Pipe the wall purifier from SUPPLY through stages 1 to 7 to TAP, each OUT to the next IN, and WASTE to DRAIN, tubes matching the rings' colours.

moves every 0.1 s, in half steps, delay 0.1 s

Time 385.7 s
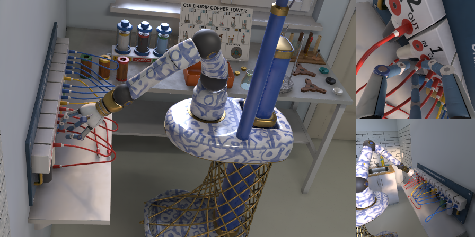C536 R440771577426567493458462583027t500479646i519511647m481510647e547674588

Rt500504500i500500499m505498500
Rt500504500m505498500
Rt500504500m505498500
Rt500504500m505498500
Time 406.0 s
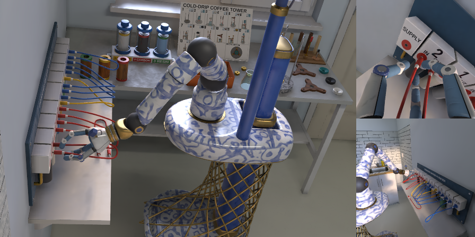C536 R445771548414543472467494594030t500477646i520512647m480512647e545680584

R495494497533492474500
R497494497530492477500
R499496496521494483500
R500498498514496491500m500500499
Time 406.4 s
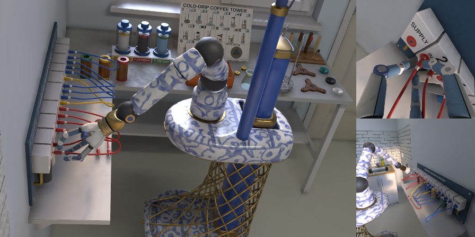C536 R444770547425563480459479589031t500477646i520512647m480511647e550679583

R498498500
hold
hold
hold
R499504502500500498500
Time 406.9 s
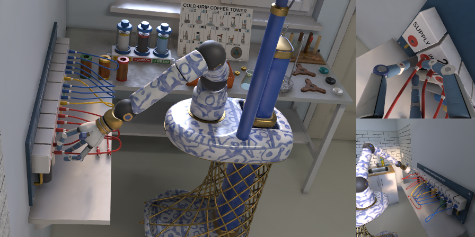C536 R444770547427566482457477587031t500477646i520512647m480511646e552680581

R495508503t500502500i498499500m502500500
Rt500505500i496498500m503499500
hold
Rt500505500i500500499m503498500
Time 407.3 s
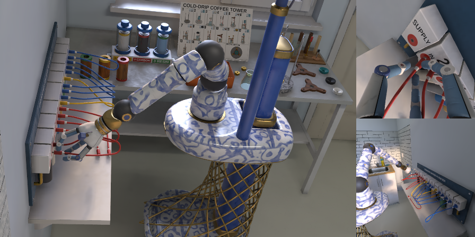C536 R444771548427566482457477587027t500480646i519511647m481511646e551680581

Rt500505500i500500499m504498500
Rt500505500
Rt500505500m504498500
Rt500505500m504498500
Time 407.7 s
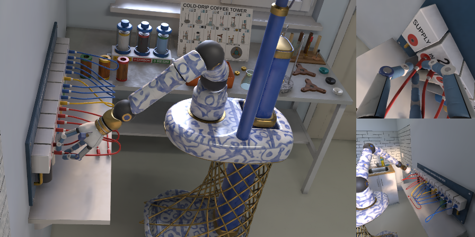C536 R444771548427566482457477587021t500486646i520512646m484509646e551680581

Rt500505500m504498500
Rt500505500m504498500
Rt500499500m504498500
Rt500499499m504498500
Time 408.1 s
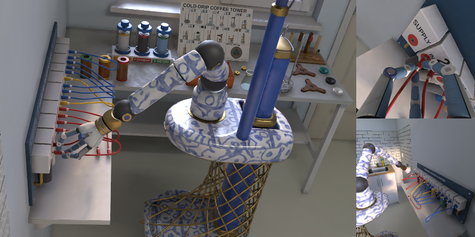C536 R444771548427566482457477587015t500491647i520512647m488506647e551680581

Rm505498500
Rm505498500
Rm505498500
Rt500502499i496498499m505498498
Rt500510495i487492494m514493491
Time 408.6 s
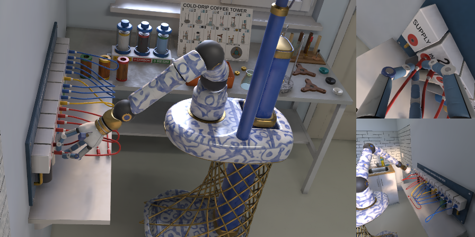C536 R444771548427566482457477587013t500489646i520512646m491504648e551680581

Rt500517491i478488488m522488484
Rt500518489i475486485m524487481
R494504499501500498500
R489506496i478487488
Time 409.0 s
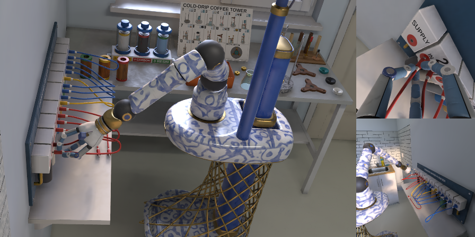C536 R444770548427565482457477588009t500491645i518511645m493504647e551680581

R485508495
R479508497
R474508496
R470510495
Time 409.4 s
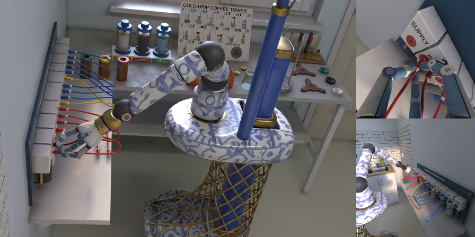C536 R443770548427566482458477588008t500491645i517510644m493503646e550681580

R468510495
R470512497
R471512498
R469512499
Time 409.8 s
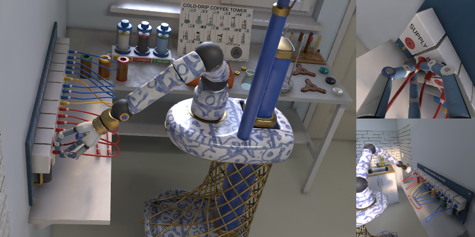C536 R442770547427566482457477587009t500490645i516510643m491499646e549682580

hold
hold
hold
R482510500
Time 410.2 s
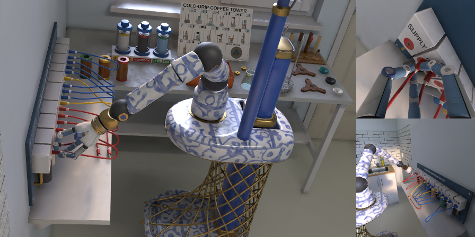C536 R441770547427565482457477587009t500490645i516510643m491499646e548682580

R490510500
R498508500
R505508503
R505508503
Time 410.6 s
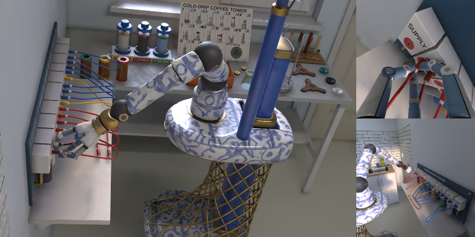C536 R441770547426565482458477588009t500490645i517510644m492499646e549682580

R507506503501500496500
hold
R504506501
hold
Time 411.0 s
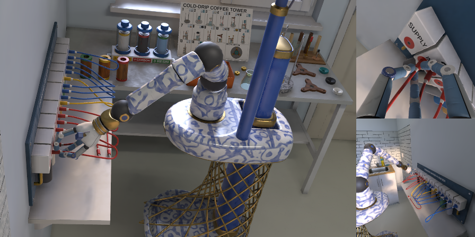C536 R441770547426565482458477588009t500491645i518510645m493501646e550681580

hold
R500500500500500500500
hold
hold
hold
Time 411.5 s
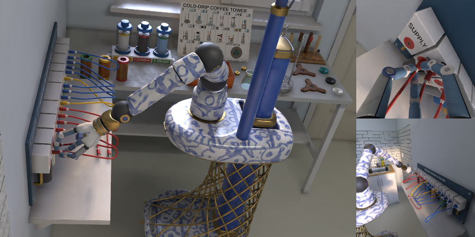C536 R441770547425564482459476588009t500491645i518510645m492501646e550682580

R502500501t500516491i479488488m522491484
R506504501501498494500t500507495i485491493m512496491
R509506502t500496500i494497500m498504499
R508506500501498494500t500490502i498499502m491508501
Rt500490501m491509501
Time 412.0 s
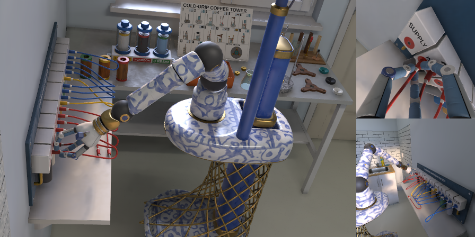C536 R441770547426565482458477588011t500490645i519510645m492502646e550681581

R500504500501500496500t500493501m491508501
Rt500498500i495497499m493506501
Rm494505501
R500504500i494497498
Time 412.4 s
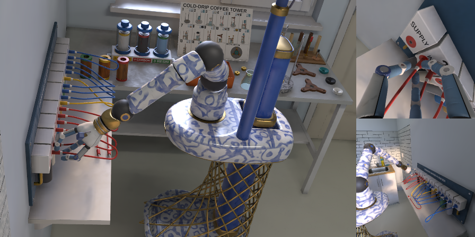C536 R442771547427566482458477588025t500480647i520511648m484510646e550681581

hold
R502504501i493496498m498502501
R504502501
R511492502501496498500i492495497m499501501
R520476506501488494500i491495497
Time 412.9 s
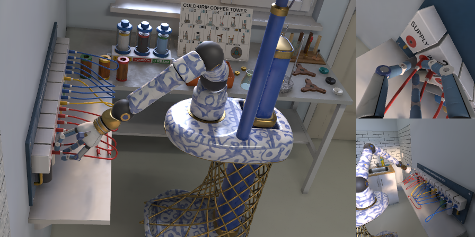C536 R443770547427566482457477588027t500481647i520511648m481511647e550681581

R529466518497480488500i493496497m501500500
R536468539496474484500i500500499
R541476552498470484500i504502501m501500500
R542480556498468484500m501500500
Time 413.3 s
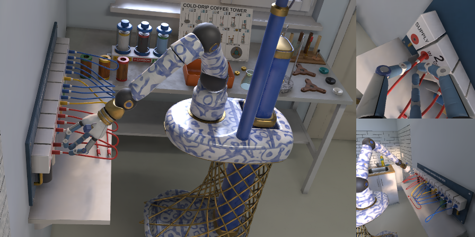C536 R449766551435571473445481582020t500481647i512507645m482511647e546669596

R537486553497472486500m501499500
R532490550497474488500i502501501
R532494550497476488500
R530496550499476488500
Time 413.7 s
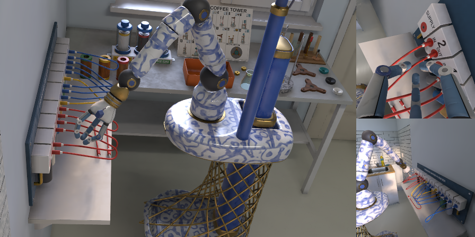C536 R457763562449576460429488569022t500481647i516509646m483510647e537660623

R532498558499474486500
R535498564496470484500e490502601
R539496569496468482500e503502585
R549496577498464482500
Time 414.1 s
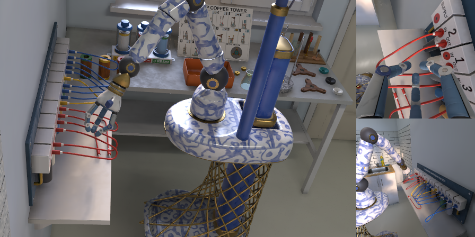C536 R465763574464579451416496555023t500481647i516509647m483510647e534659644

R559498595499460480500
R564496606506458482500
R567496610518460488500
R570496607530464497500
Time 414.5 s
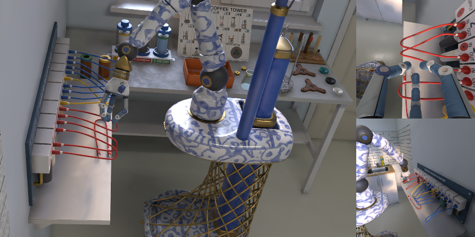C536 R477762592488583445405506530023t500481647i516509647m483510647e540658657

R571496605538470506500
R568504597543472509500
R559518585547472510500
R539546563547474510500
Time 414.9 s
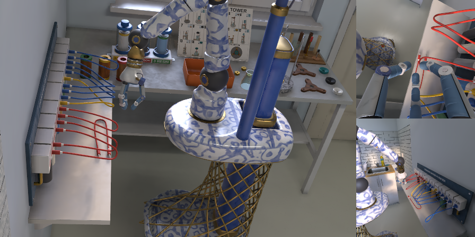C536 R492762615496594465400498508023t500481647i516509647m483510647e557653645

R514578536543478510500
R495602513535482510500
R483618498522486507500
R474618485512492506500
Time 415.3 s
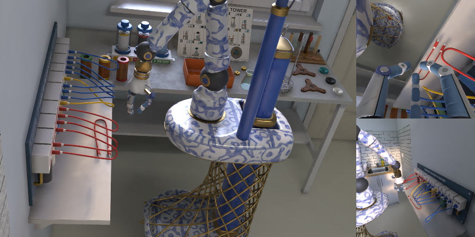C536 R496777625492599494401491490023t500481647i516509647m483510647e551654649

R461604474
R447576467
R434544462
R436522463
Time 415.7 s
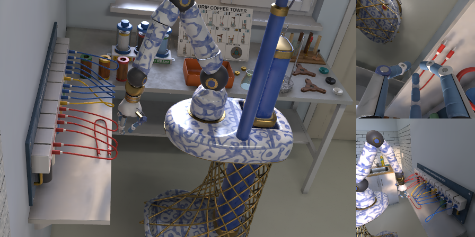C536 R488799620490600498401490486023t500481647i516509647m483510647e524665647

R450510471i500501500
R469504481
R483500490500500500500
R493500496
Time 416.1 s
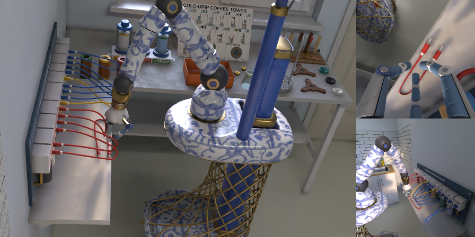C536 R477802614490600499401490486023t500481647i517509647m483510647e516671645

hold
Ri500502500
hold
hold
R498508500500498502500
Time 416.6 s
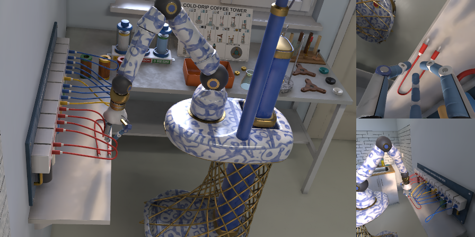C536 R476802613490600499401490486023t500481647i516510647m483510647e515671645

R496518499499496502500
R493526497499496502500
R491528498499496502500
R494526499500496502500
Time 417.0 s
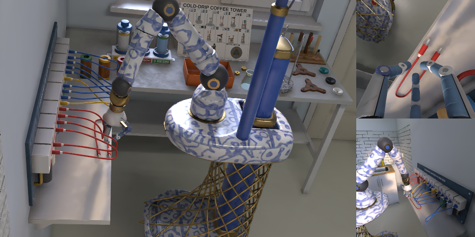C536 R476806613489599498402489484023t500481647i516510647m483510647e513673643

R496522501500498502500
R498518499
R498516499t500503500i498498500m503498500
R498516500t500503499i496497498m504497498
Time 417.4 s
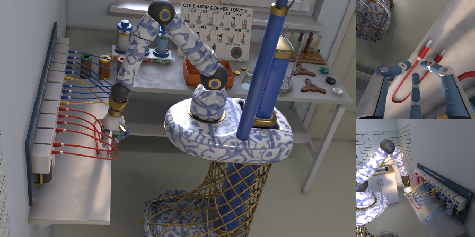C536 R475811613488599498402488482023t500481647i516510647m483510647e510676640

R498516500t500509496i489493494m512493494
R498510500t500502499i497498499m503498499
R498504500t500507497i492496496m508495496
Rt500512495i489494494m511494494
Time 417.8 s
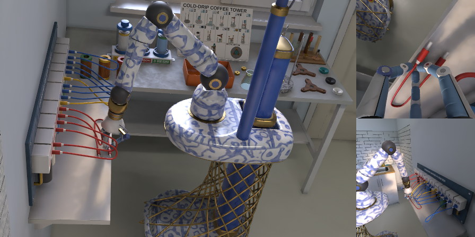C536 R475814613488599498402488482008t500485645i509505643m491505643e508678638

Rt500517491i483490488m518490487
Rm515491489
R496502499t500517491
hold
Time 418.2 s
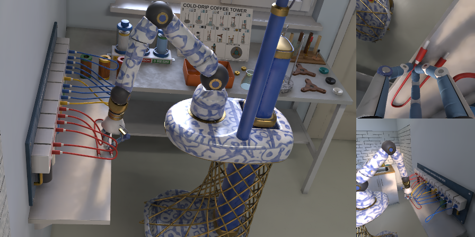C536 R475814613488599498402488482002t500486645i506503642m495503642e508678638

hold
hold
R494498499
R494494499
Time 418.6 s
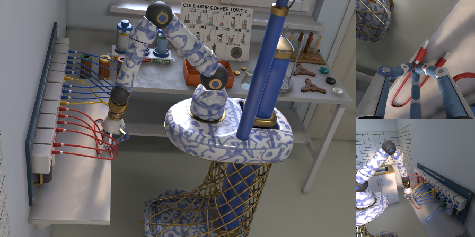C536 R475814613488599498402488482002t500486645i506503642m495503642e508678638

R494488499
R494484499
R498484499
R500486500
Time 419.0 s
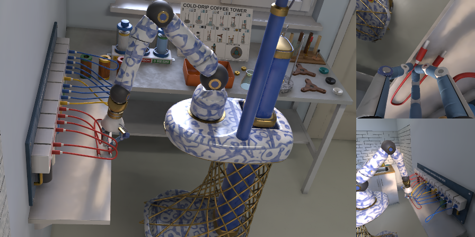C536 R474812613488599498402488482002t500486645i506503642m495503642e509677639

R500490500
R498494500
hold
R500498500
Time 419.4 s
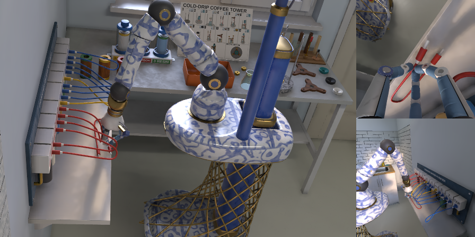C536 R474810613488599498402487482002t500486645i506503642m495503642e510676640

hold
hold
R521492512
R547482526
R575464538
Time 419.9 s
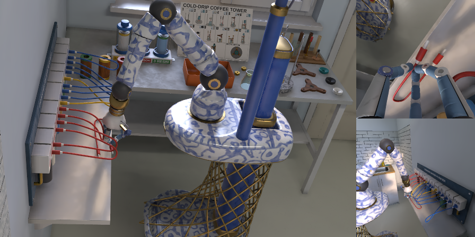C536 R477809614488599498402487482002t500486645i506503642m495503642e511675641

R588448543502502500500
R577420529504506499500
R556396510508510498500
R536378494510514498500
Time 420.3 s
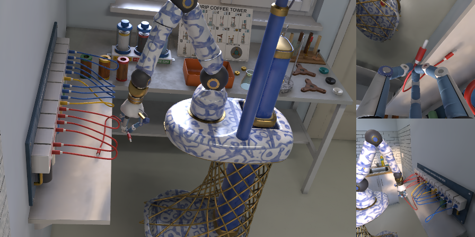C536 R492795621487599500402487485002t500486645i506503642m495503642e528662643

R523368484511516495500
R515364478509522496500
R511362475508528498500
R506360474508534498500
